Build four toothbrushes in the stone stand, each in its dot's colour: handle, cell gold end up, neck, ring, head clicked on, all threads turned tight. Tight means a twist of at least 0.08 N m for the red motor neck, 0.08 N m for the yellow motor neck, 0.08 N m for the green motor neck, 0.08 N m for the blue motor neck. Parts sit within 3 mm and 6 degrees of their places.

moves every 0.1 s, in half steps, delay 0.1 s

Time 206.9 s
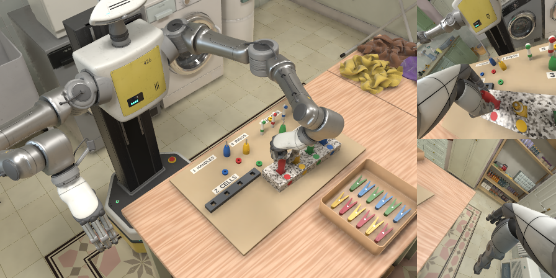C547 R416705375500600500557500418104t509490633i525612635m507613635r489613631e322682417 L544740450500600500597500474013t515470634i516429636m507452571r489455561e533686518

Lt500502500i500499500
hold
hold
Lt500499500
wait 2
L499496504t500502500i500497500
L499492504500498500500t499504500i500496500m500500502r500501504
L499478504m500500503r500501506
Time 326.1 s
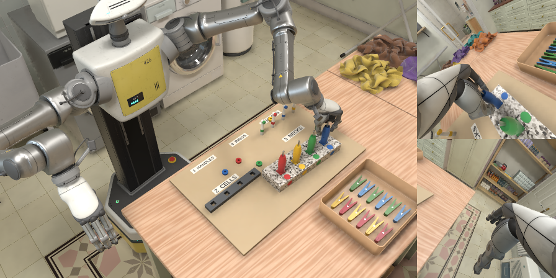C547 R416705374500600500557500418104t509490633i525612635m507613635r489613631e322682416 L586740480500600498410499456019t515473634i517425636m507452569r489454561e545664555

L496498502504390501500t500501500i500499500m500500506r500501506e464532386
L497500503503390503500m499500506r500501505e452530378
L497500503502390501500m499501504r500501503e442536375
L494496501502412501500m500500502
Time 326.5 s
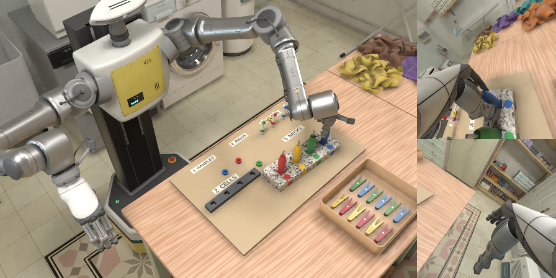C547 R416705374500600500557500418104t509490633i525612635m507613635r489613631e322682416 L586740480500600499468499405019t515474634i517424636m507452574r489455567e538668534

L494496501502454501500m500500501
L496498505502486501500m500500501
L498498506500498500500m500500502r500500502
L497498503m500500502
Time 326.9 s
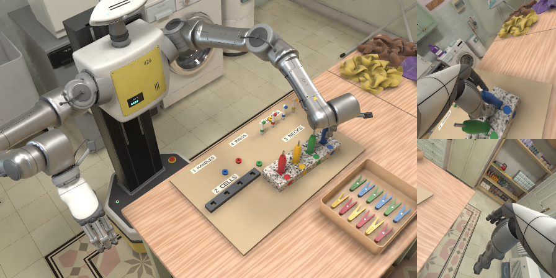C547 R416705374500600500557500418104t509490633i525612635m507613635r489613631e322682416 L586740480500600500508500400019t515474634i517424636m507453576r489456568e533674522

Lm500500502r500501502
Lm500500502r500501502
hold
Lr500500501
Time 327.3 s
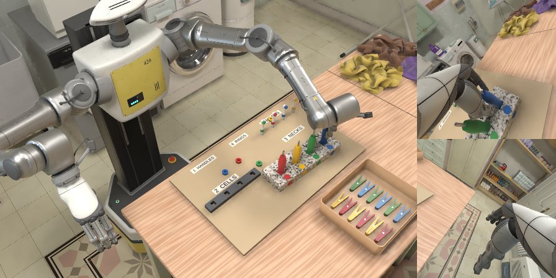C547 R416705374500600500557500418104t509490633i525612635m507613635r489613631e322682416 L585740480500600500508500400019t515474634i517424636m507453579r489457571e533674522

L501498506
L501498506
hold
hold
L499498504500502500500t500498501i499504500
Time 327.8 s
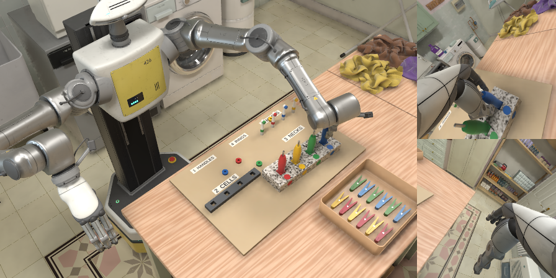C547 R416705374500600500557500418104t509490633i525612635m507613635r489613631e322682416 L586740480500600500508500400019t515474634i517424636m507453580r489457571e533674522

L499498504500504500500t501496501i500506500
L499498504500504500500t501495500i500506500e491500492
L499498504498506499500t501494500i500506500
L499498504498510499500t501495500i500506500
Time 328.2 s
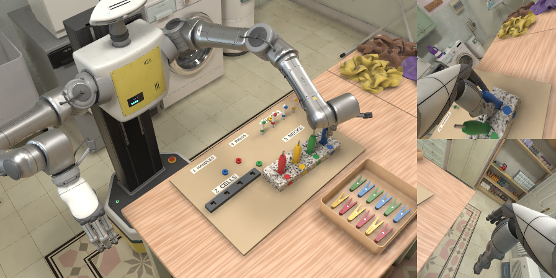C547 R416705375500600500557500418104t509490633i525612635m507613635r489613631e322682416 L586740480500600500506500400013t515470635i517429636m507453580r489457571e533674522

L499500504500518500500t500497499i500504499
L500498503500550500500t500492497i501509497m500500498r500499498
L502498504500586500500t501486495i502514495m500500496r500500497
L501498506500604500500t501485496r500500497
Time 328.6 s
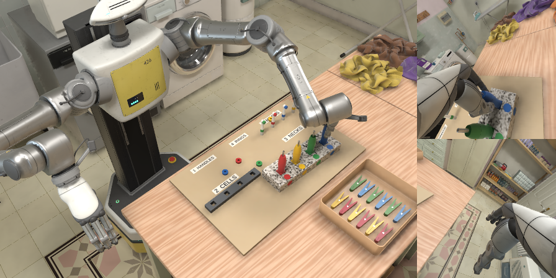C547 R416705374500600500557500418104t509490633i525612635m507613635r489613631e322682416 L586740480500600500479500402011t515469634i516432636m507453579r489456570e534669526

L499498504499608502500t501485496i502514496m500500497r500500497e520446580
L497498503497608500500t501485496m500500497r500500497
L499498502497608500500t501485496m500500497r500500497
L500498503497608500500t501485496m500500497r500500497e524482597
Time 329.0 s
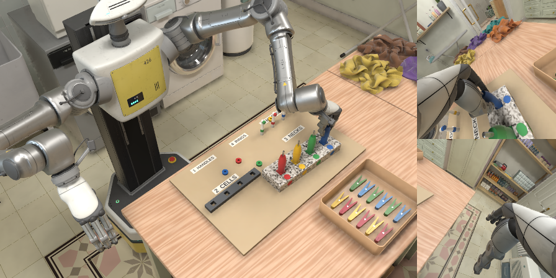C547 R416705375500600500557500418104t509490633i525612635m507613635r489613631e322682416 L586740480500600500417500444010t515469634i516432635m507453574r489456566e538657543

L500498503499608502500t501485496m500500497r500499497
L499498504497608500500t501485496m500500497r500499497
L500498503497608500500t501486496m500500497r500499497e521514597
L500498503497608500500t501486496m500500497r500499498
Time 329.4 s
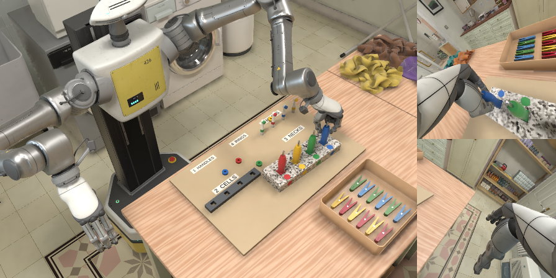C547 R416705374500600500557500418104t509490633i525612635m507613635r489613631e322683416 L586740480500600501402500519010t515469634i516432636m507452571r489455562e543655564

L500498503499606502500t500486496m500499497
L502498504497594500500t500486496r500498499e503508544
L502498504496582502500t500486496
L502498504499574502500t500486496e507518511
